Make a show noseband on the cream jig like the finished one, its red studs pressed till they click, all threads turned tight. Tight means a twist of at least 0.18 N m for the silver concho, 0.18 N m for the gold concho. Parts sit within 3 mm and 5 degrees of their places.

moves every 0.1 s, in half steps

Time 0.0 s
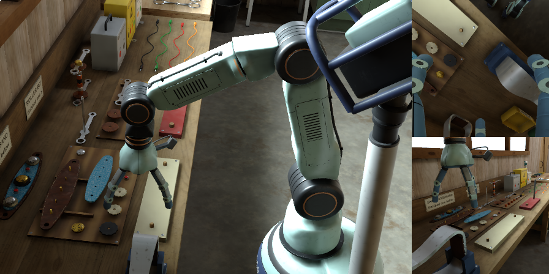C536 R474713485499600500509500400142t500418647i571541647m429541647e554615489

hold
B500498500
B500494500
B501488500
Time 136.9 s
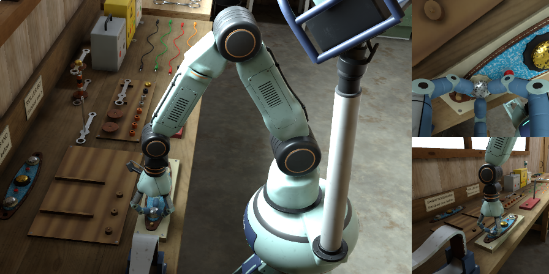C536 R482762520500600500590500544024t500480632i517511633m483510632e526625526

R498500499500408500500
R498500499500390500500m498501500
R500500500500382500500
R500500500500384500500i501500500m499501500
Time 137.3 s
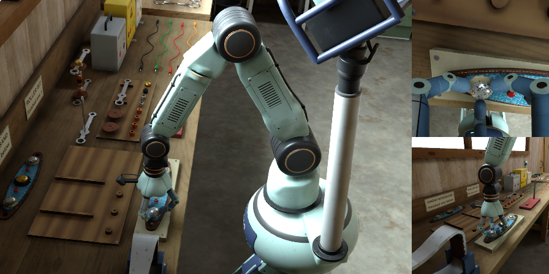C536 R482762520500600500534500594031t500476632i520512633m480511632e525625526

R500500500500380500500
R500500500498382499500
R500500500498384499500
R500500500500384500500
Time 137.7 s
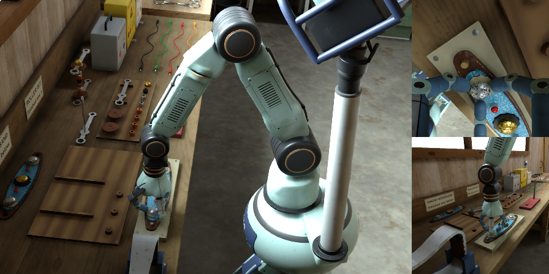C536 R482762520500600500448500585032t500476632i521512633m479512633e525625526

R502500501500384500500
R500500500498384499500
R500500500498384499500
R500500500500382500500
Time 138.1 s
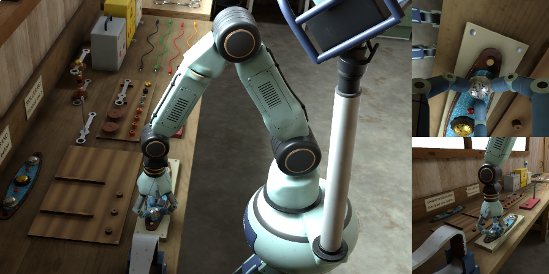C536 R482762520500600500401500514032t500476632i521512633m479512633e525625526

R500500500500380500500
R500500500500384500500
R500500500498384499500
R500500500498382499500
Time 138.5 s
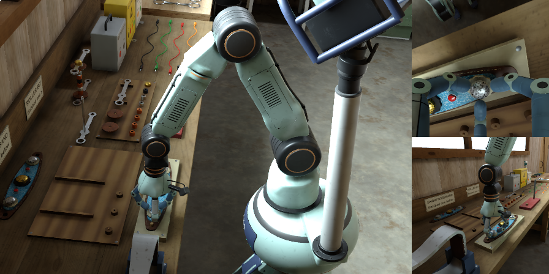C536 R482762520500600500426500432032t500476632i521512633m479512633e526625526

R500500500500382500500
R500500500500384500500
R500500500500382500500
R500500500500384500500
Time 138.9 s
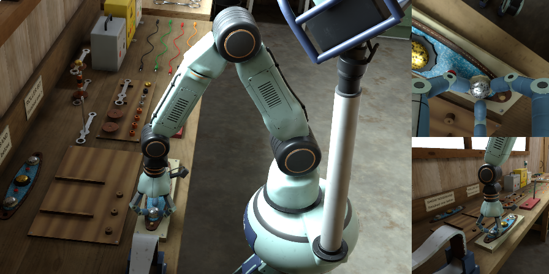C536 R482762520500600500507500400032t500476632i521512633m479512633e525625526

R500500500500384500500
R500500500498390499500t500505500i495497500m504498500
R500500500498408499500
R500500500500438500500m504498500
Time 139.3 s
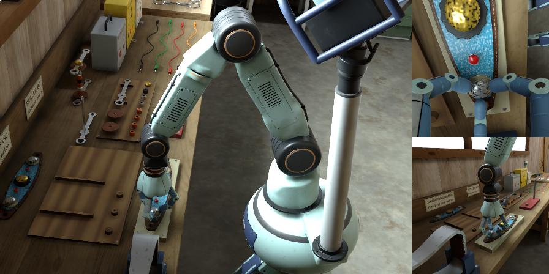C536 R482762520500600500576500435026t500479632i518510633m481511633e525625526

R500500500500470500500t500503500m504497500
Rt500498500i500500499m504497500
Rm504497500
Rt500501499i496497498m503498498
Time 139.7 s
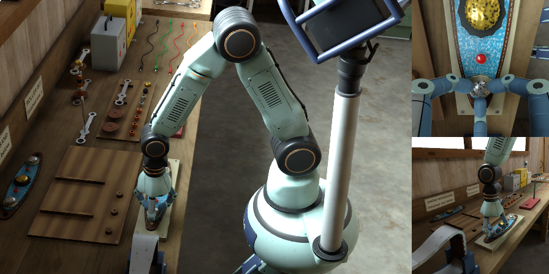C536 R482762520500600500584500445023t500479632i517510633m484509633e525625526

R500502500500510500500t500504498i494496497m504498497
R500502500500534500500
R499502502500562500500t500503499
R499502502502586501500
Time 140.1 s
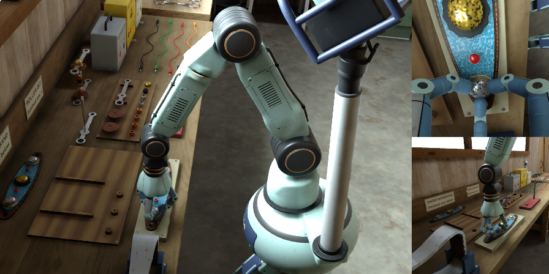C536 R482762520500600500568500427022t500480632i517510632m485509632e525625526

R500502500502602501500
R500502500500604500500
R502502501500606500500
R502502501500606500500
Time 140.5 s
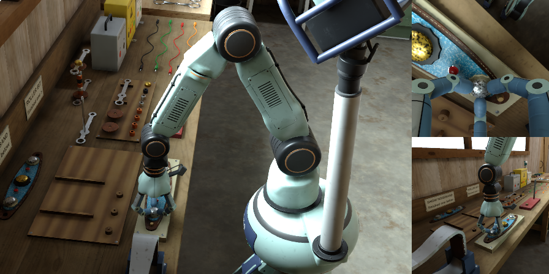C536 R482762520500600500498500400022t500480632i516510632m485509632e526625526

R500502500500608500500
R500502500500606500500
R501502498500606500500
R501502498500604500500
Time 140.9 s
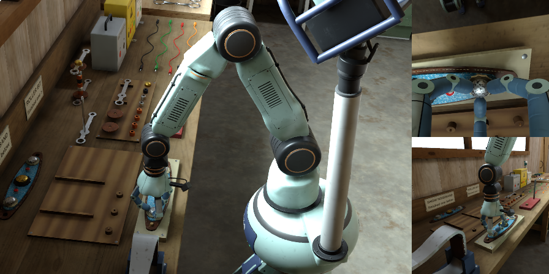C536 R482762520500600500427500432021t500480632i516509632m484509632e526625526

R500502500500604500500
R500502500500606500500
R501502498500606500500
R501502498500604500500
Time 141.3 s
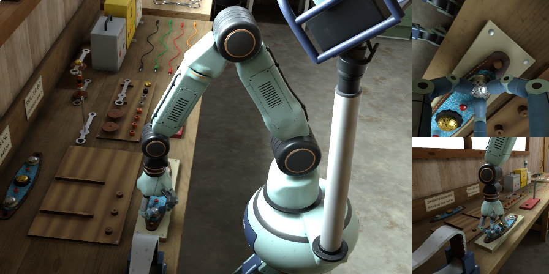C536 R482762520500600500400500505021t500480632i516509632m484509632e526625526

R501502498500604500500
R501502498500606500500
R499502497500602500500
R499502497501596498500
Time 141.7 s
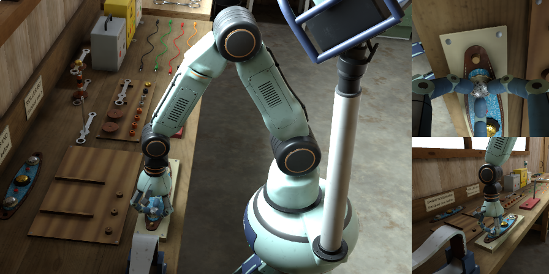C536 R482762520500600500432500573022t500481632i516509632m484510632e526625526

R498502499501582498500
R498502499502568501500t500503498i494497497m506495497
R499502497502556501500
R499502497500548500500t500505497i492498495m507493495
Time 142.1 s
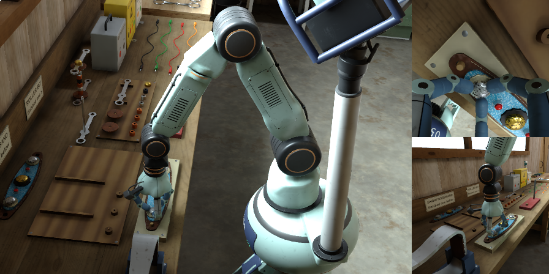C536 R482762520500600500479500598022t500481632i517508632m485512633e526625526

R500502500500544500500i490498495m507491494
R500502500500540500500t500505497
R499502497500536500500t500506497i488499494m508490493
R499502497500534500500m508489493
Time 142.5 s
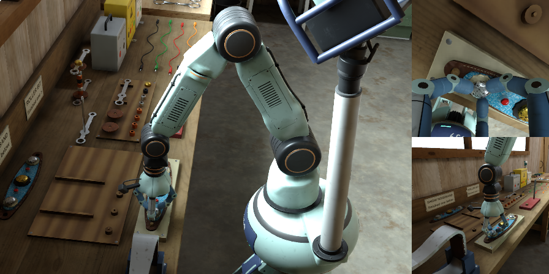C536 R482762520500600500509500600022t500481632i517507632m485513633e525625526

R501502498500532500500t500507496i487499493m509487492
R501502498500530500500i486499493
R501502498500524500500t500508495i485498492m509486491
R499502497500518500500m510485491
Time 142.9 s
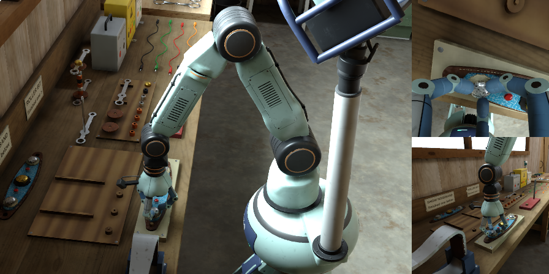C536 R482762520500600500529500596021t500481632i517507632m486513632e526625526

R499502497500514500500t500509495i484498491m510485490
Rt500509494i483498490m511484489
hold
Rt500510493i482498489m512483487
hold
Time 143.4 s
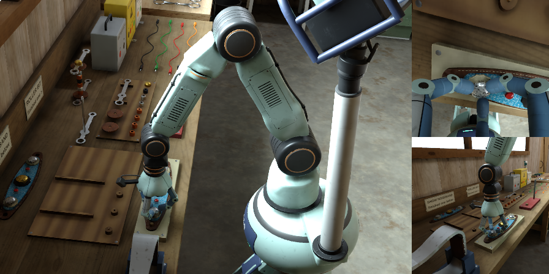C536 R482762520500600500535500594021t500481632i517508632m485513632e526625526

R499502497500508500500
R499502497502524501500i481499489m511482488
R499502497502530501500
R498502499500518500500
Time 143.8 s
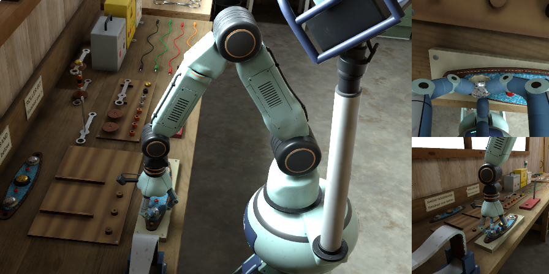C536 R482762520500600500547500588021t500481632i516508632m485513632e526625526

hold
hold
R500500500500500500500
Rt500511493i482499490m511481488
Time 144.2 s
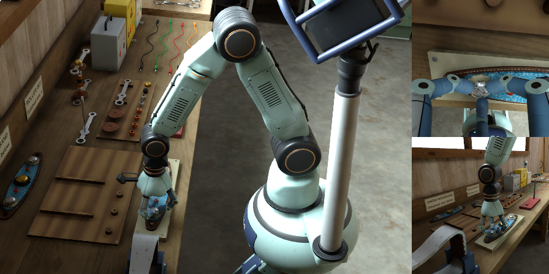C536 R482762521500600500548500587021t500481632i516508632m485512632e526625526

hold
hold
R499502497500496500500t500508495i487499493m509487492
R499502497499492502500t500502498i496500498m503496498
Rt500498500i501500500m500501500
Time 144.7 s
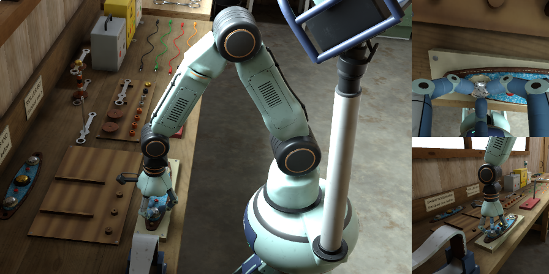C536 R482762520500600500546500589021t500481632i516509632m484511633e526625526

R501504498500498500500t500496500i504501500m498503500
Rt500495500i505502500m496503500
R498502499
hold
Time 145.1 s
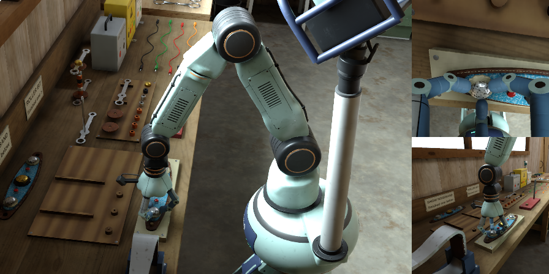C536 R482762520500600500545500589030t500477632i520510632m481513632e525625526

R500494500i501501500m498500500
R500480500i501501500m499499500
R502460501t500500501m499499500
R504434501
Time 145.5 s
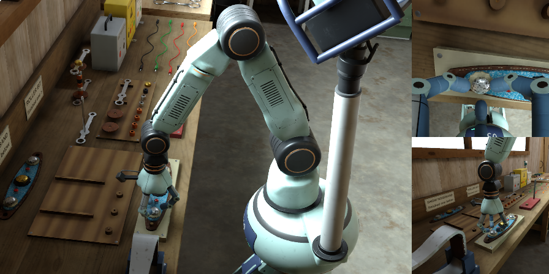C536 R482758520500600500545500589032t500476632i521511632m480513632e529623526

R516418498
R537414496
R555420494
R569440494
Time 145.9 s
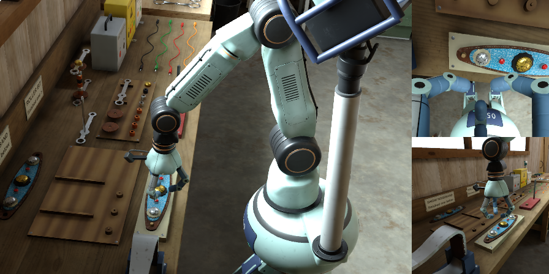C536 R489740520499600500545500589032t500476633i521512632m479512632e549615528

R571462495
R555480496
R534492496
R514498497
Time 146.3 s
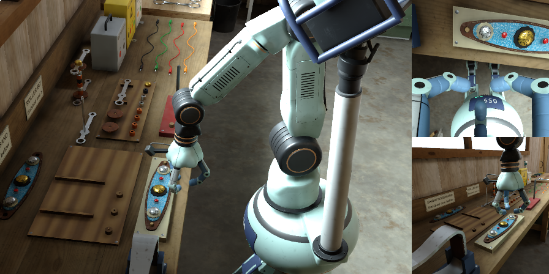C536 R502734519499600500545500589032t500476633i521512632m479512632e563612530

hold
hold
hold
hold
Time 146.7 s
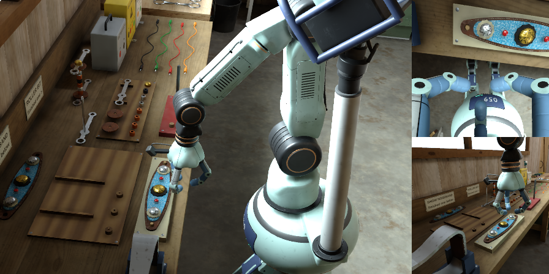C536 R502734519500600500545500589032t500476633i521512632m479512632e563612530

hold
hold
hold
hold
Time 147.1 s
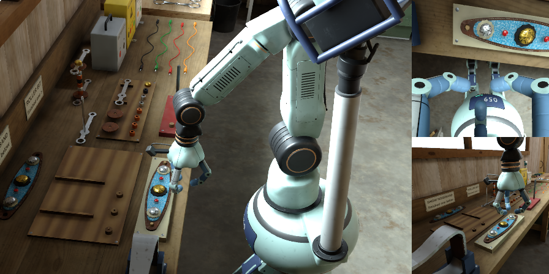C536 R502734519500600500545500589032t500476633i521512632m479512632e563612530

hold
hold
hold
hold
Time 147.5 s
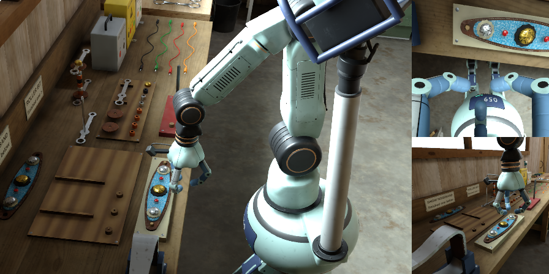C536 R502734519500600500545500589032t500476633i521512632m479512632e563612530

done
